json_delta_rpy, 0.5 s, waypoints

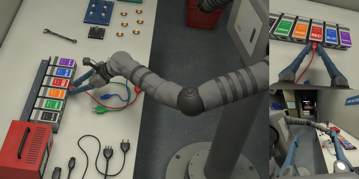R 246 -285 375, 39 92 -7, 91 -37 15, 124. L 743 -50 34, 70 -23 -68, -31 -95 0, 18. Camera 835 1158 1361, -18 -65 -74, -98 20 6

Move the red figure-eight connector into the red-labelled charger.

{"right": {"position": {"x": 1.2, "y": -0.5, "z": -0.4}, "rotation": {"roll": 0.0, "pitch": 0.1, "yaw": 0.0}}, "left": {"position": {"x": -3.9, "y": 0.8, "z": 0.9}, "rotation": {"roll": 0.0, "pitch": -0.5, "yaw": -0.1}, "grip": 0.36}}
